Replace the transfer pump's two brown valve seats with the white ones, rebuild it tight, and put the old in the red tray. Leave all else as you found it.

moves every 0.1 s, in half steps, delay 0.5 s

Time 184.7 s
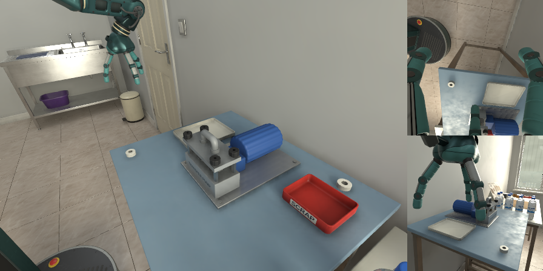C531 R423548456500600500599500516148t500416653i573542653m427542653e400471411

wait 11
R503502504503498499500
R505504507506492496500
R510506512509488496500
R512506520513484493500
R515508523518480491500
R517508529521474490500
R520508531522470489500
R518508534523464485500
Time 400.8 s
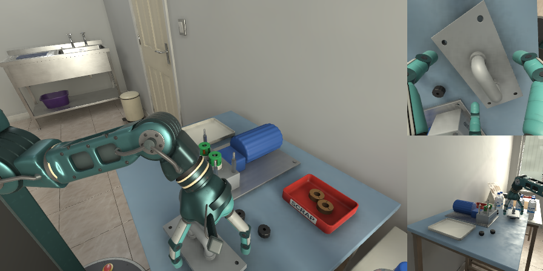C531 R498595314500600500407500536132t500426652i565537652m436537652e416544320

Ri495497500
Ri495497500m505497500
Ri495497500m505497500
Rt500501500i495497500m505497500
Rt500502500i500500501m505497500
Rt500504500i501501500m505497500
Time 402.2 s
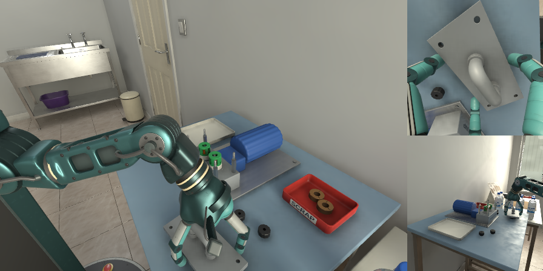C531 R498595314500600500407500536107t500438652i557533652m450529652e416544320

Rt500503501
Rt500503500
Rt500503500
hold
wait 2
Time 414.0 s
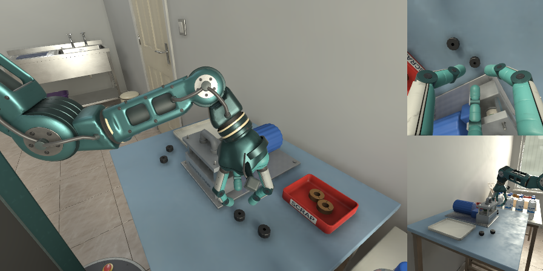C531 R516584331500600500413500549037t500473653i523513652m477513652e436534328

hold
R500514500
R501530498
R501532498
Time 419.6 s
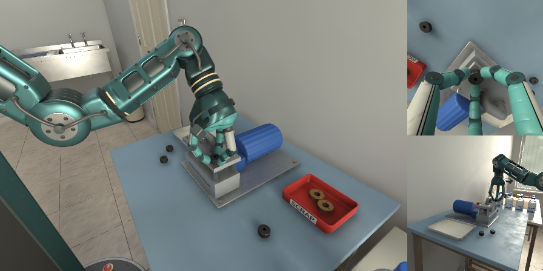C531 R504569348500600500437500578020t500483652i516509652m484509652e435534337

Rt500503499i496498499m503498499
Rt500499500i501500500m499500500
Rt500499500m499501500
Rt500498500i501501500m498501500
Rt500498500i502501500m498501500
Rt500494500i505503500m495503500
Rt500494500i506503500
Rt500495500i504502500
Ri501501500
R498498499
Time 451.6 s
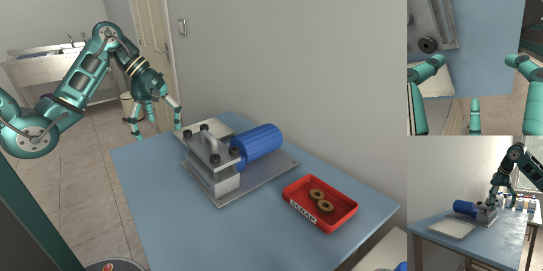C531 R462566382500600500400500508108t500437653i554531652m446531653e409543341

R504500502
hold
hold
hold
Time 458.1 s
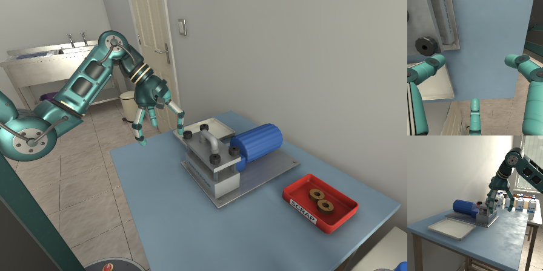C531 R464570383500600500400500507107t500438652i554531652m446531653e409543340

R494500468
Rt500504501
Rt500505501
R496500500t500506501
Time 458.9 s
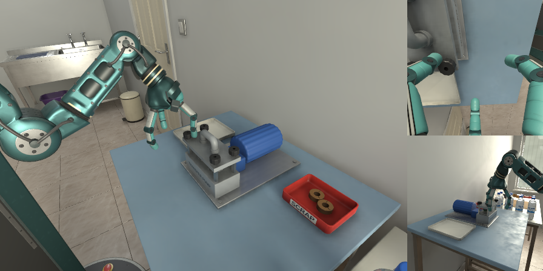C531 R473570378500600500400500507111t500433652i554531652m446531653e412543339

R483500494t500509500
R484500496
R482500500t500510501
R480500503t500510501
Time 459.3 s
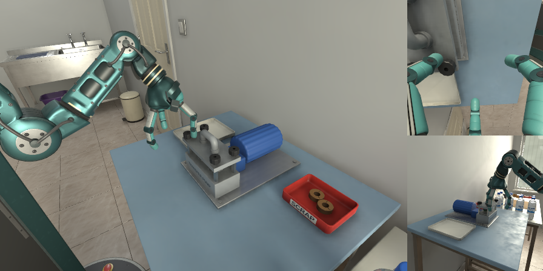C531 R473570378500600500400500507110t500434652i554531652m446531653e412543339

R482500504
R483500507t500509500
R486500511t500506500
R487500512t500503500
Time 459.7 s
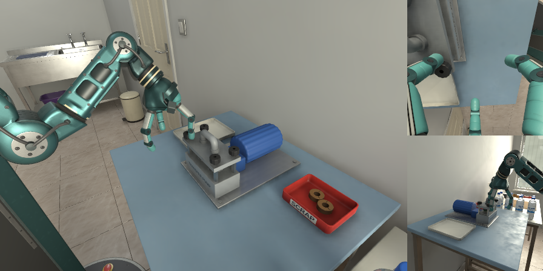C531 R471570376500600500400500508109t500435652i554531652m446531653e411543338

R487500512t500499500
R489500512t500498500
R491500513t500498500
R492498516t500497500
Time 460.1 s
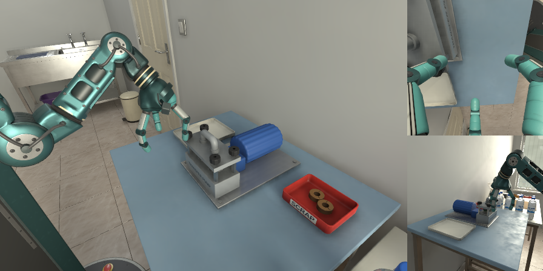C531 R468570376500600500400500508104t500442653i554531652m446531653e409544337

R494500512t500496500
R497500510t500496500
R502500510
R503500511t500497500
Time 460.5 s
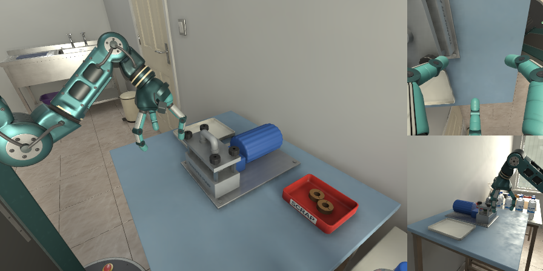C531 R466570377500600500400500508104t500443653i554531652m446531653e408544337

R503500511
R505500512
R508500511t500496499
R510500507
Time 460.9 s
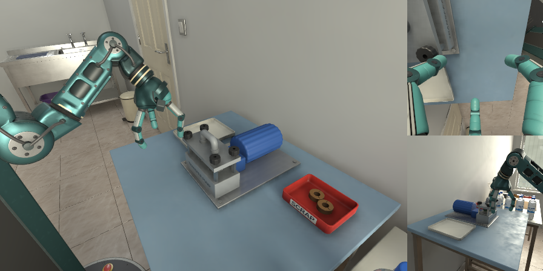C531 R465570380500600500400500507106t500440653i554531652m446531653e408544338

R511500505t500495499
R512500504
R513500500t500494500
R514500498t500494500
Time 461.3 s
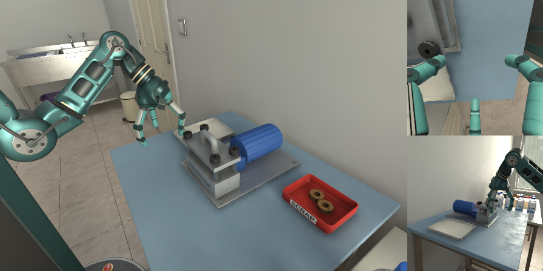C531 R465570383500600500400500507106t500440653i554531652m446531653e409543340

R515500497
R513500496
Rt500494499
hold
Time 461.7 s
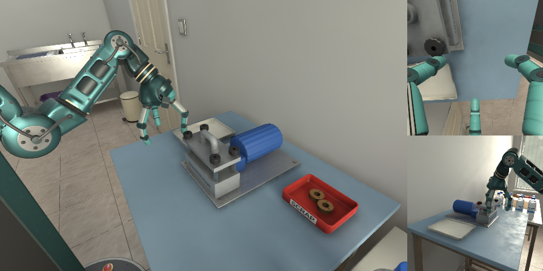C531 R467570384500600500400500507106t500440652i554531652m446531653e411542341

hold
hold
Rt500497500
Rt500498500
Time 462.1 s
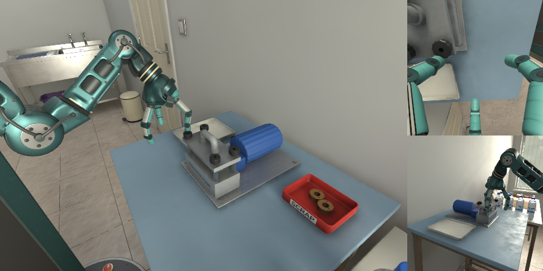C531 R470570385500600500400500507107t500438653i554531652m446531653e412542342

R499500502
R495500509
R496498512t500499500
R498496508t500502501
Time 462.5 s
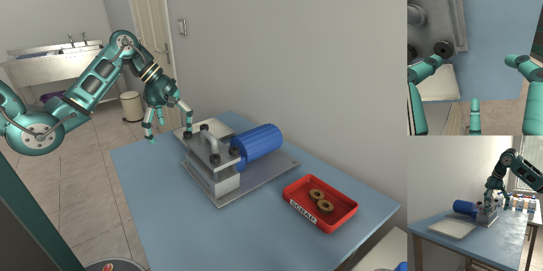C531 R470570385500600500400500507109t500436652i554531652m446531653e412542342

R500482504t500503501
R503468504t500503500
R515474510
R530492515
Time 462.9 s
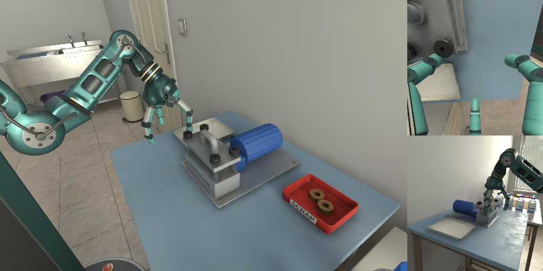C531 R470570386500600500400500507110t500434652i554531652m446531653e412542343

R527516514
R512532506
R507524504
R511508505
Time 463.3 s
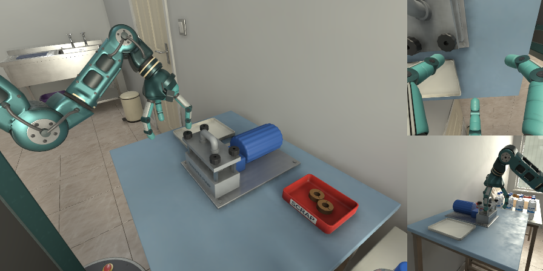C531 R470566387500600500400500507108t500437653i554531652m446531653e414541345

R511500505
R505500503
hold
hold
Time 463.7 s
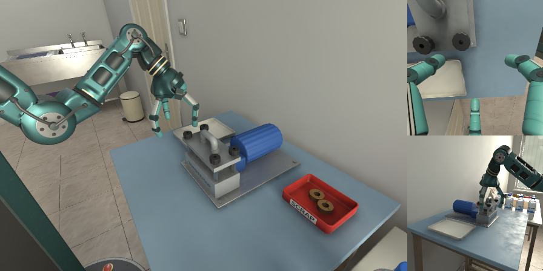C531 R474569390500600500400500507108t500438652i554531652m446531653e417539347

hold
hold
hold
hold
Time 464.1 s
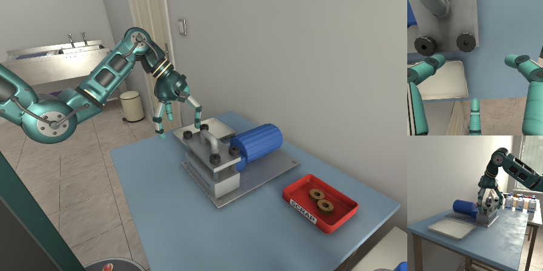C531 R476570391500600500400500507108t500438652i554531652m446531653e417538348

R498500499
hold
hold
hold
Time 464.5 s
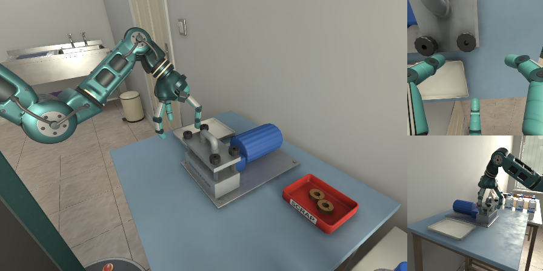C531 R476570391500600500400500507108t500438652i554531652m446531653e417538348

R522500505
R541500508
R544500498
R539500482t500496500
R523500464t500495500
R504500453t500495500
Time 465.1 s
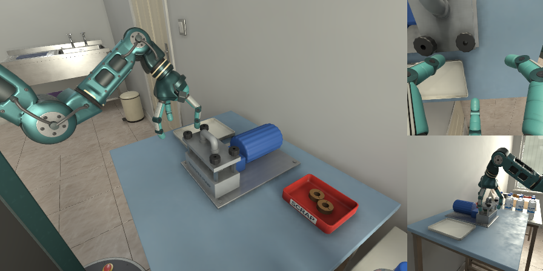C531 R476570391500600500400500507108t500438652i554531652m446531653e417539348

R482502457t500499500
R464500473t500503500
R457500496t500505501
R460500520t500507501
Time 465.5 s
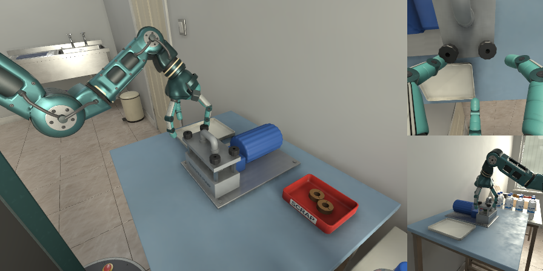C531 R485570391500600500400500506107t500439652i554531652m446531653e422536349

R476500537t500508501
R495500549t500507500
R517502547
R532504525t500499500
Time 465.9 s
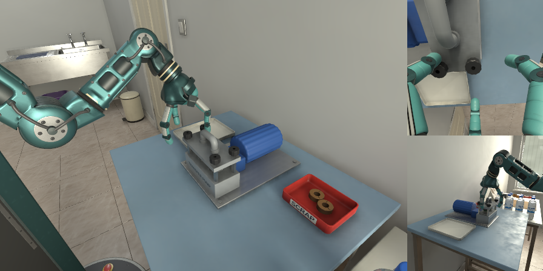C531 R481570383500600500400500507112t500431652i554531652m446531653e419539345

R538500499t500497500
R533498479t500497500
R518498464t500496500
R501500453
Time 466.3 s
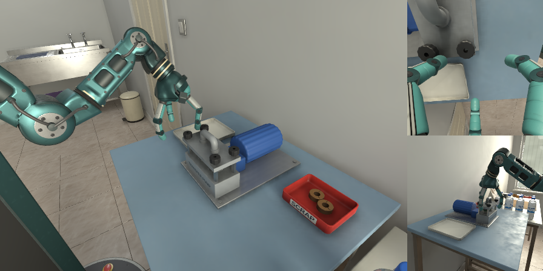C531 R478570390500600500400500508105t500441653i554531652m446531653e418539347

R481502459
R464502473
R457500496t500506500
R459500519t500508500
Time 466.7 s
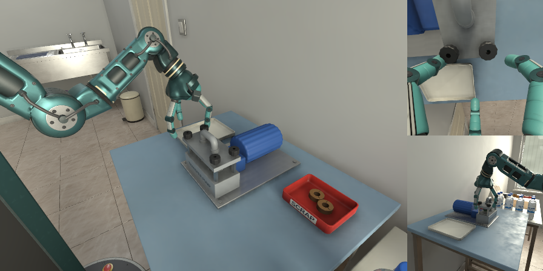C531 R485570390500600500400500506107t500438653i554531652m446531653e422536349

R472500537t500509500
R492498550t500506500
R517500545
R533502524
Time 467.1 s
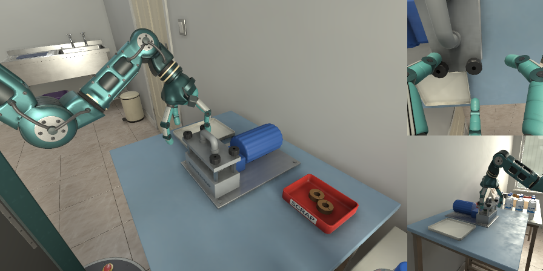C531 R482570383500600500400500507112t500432652i554531652m446531653e419539344

R538500497t500497501
R532498476
R516500463t500496500
R500502455t500496500
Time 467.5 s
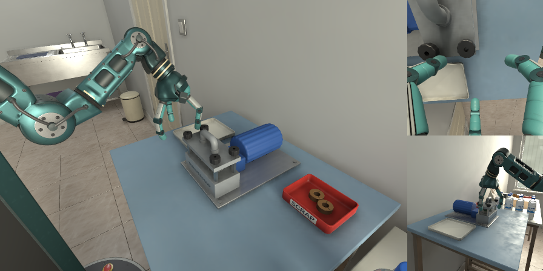C531 R478570390500600500400500508105t500441652i554531652m446531653e418539347

R480502460t500501500
R464500473t500504500
R457500496t500507500
R460500518t500508500
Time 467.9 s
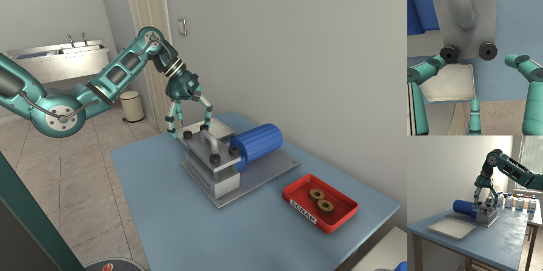C531 R485570390500600501400500506107t500438653i554531652m446531653e422536349

R472500537t500510501
R492498550t500507501
R517500545
R533504524t500499500
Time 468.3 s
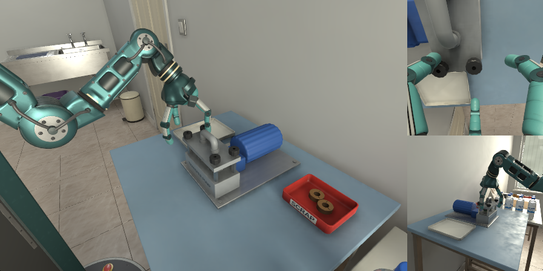C531 R482570383500600500400500507112t500431652i554531652m446531653e419539344

R537500499t500497500
R532498478t500496500
R518498464
R501500453t500496499
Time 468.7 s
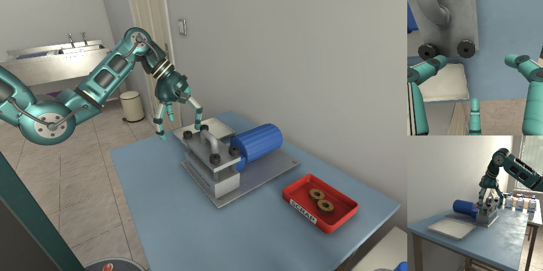C531 R478570390500600500400500508105t500441653i554531652m446531653e418539347

R481500459
R464500473
R457500496t500506501
R459500519t500507501
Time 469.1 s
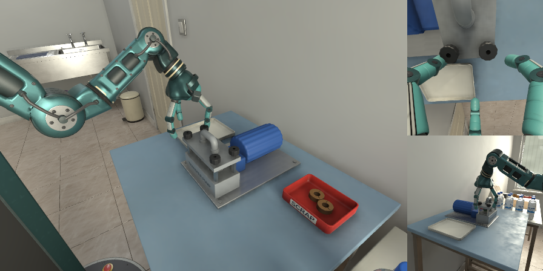C531 R485570390500600501400500506107t500438653i554531652m446531653e422536349

R469500538t500509501
R484500553t500507501
R496502543t500503500
Rt500499500
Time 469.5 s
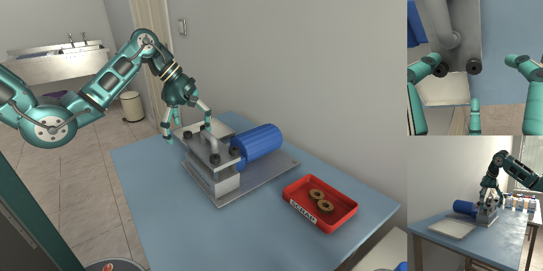C531 R482570383500600500400500507112t500431652i554531652m446531653e419539344

Rt500497500
Rt500497500
hold
hold
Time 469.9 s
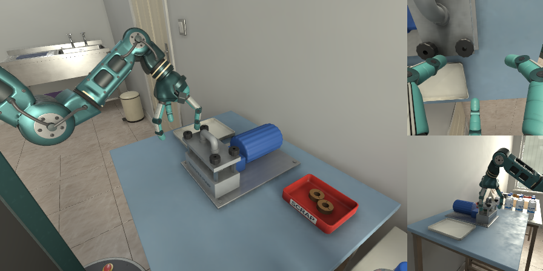C531 R476570390500600500400500508106t500440653i554531652m446531653e417539347

R517500506
R534500508
R538500499
R533500488
